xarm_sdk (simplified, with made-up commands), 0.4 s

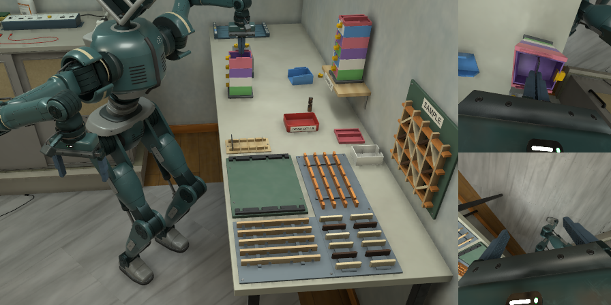R 343 -488 246, 0 0 -100, -90 -43 -1, 110. L 178 499 211, -2 1 -100, -80 -60 1, 2. Base. Camera 1182 -986 960, -48 65 -59, 81 58 -1
right.set_servo_cartesian([343.1, -488.2, 246.3, -179.7, 0.1, -64.7])
right.set_gripper_position(850)
left.set_servo_cartesian([177.7, 498.8, 210.8, 179.4, 1.1, -53.2])
left.set_gripper_position(12)
base.move(0.0, 0.0, 0.0)

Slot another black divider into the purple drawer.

right.set_servo_cartesian([343.3, -488.3, 246.2, -179.7, 0.1, -64.7])
left.set_servo_cartesian([177.6, 499.4, 201.2, 179.6, -0.4, -53.2])
left.set_gripper_position(0)
